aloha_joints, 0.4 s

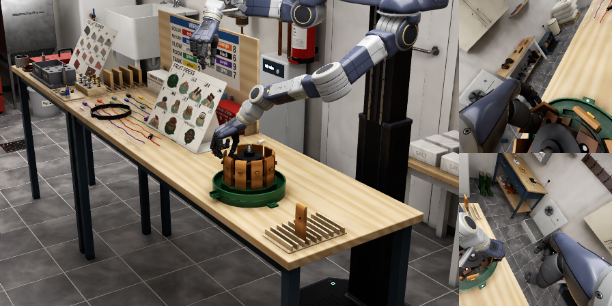R joints 62 91 -72 103 88 -71 11, 500 -212 433, 0 0 -100, 86 50 0, 28, tips 15 17 125, 15 77 125, 6 44 74, -10 40 66, -21 39 60. L joints 2 68 -108 73 35 -42 66, 492 -124 140, 1 -5 -100, -82 57 -4, 17, tips 15 -31 125, 24 -63 126, 7 -63 125, -10 -40 62, -22 -40 55. Torso joints 787. Base. Camera 1618 1647 979, -50 -78 -37, -84 54 -1
[0.041, 1.190, -1.880, 1.275, 0.612, -0.741, 1.150, 0.18, 0.015, -0.031, 0.125, 0.024, -0.063, 0.126, 0.007, -0.063, 0.125, -0.010, -0.040, 0.062, -0.022, -0.040, 0.055, 1.087, 1.585, -1.263, 1.791, 1.530, -1.234, 0.192, 0.29, 0.015, 0.017, 0.125, 0.015, 0.077, 0.125, 0.006, 0.044, 0.074, -0.010, 0.040, 0.066, -0.021, 0.039, 0.060, 0.787, 0.000, 0.000, 0.000]

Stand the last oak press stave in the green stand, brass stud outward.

[0.044, 1.198, -1.876, 1.286, 0.620, -0.750, 1.147, 0.17, 0.015, -0.031, 0.125, 0.024, -0.063, 0.126, 0.007, -0.063, 0.125, -0.010, -0.040, 0.065, -0.022, -0.039, 0.060, 1.087, 1.585, -1.263, 1.792, 1.530, -1.234, 0.192, 0.29, 0.015, 0.017, 0.125, 0.014, 0.076, 0.125, 0.006, 0.043, 0.075, -0.010, 0.040, 0.066, -0.021, 0.039, 0.060, 0.787, 0.000, 0.000, 0.000]
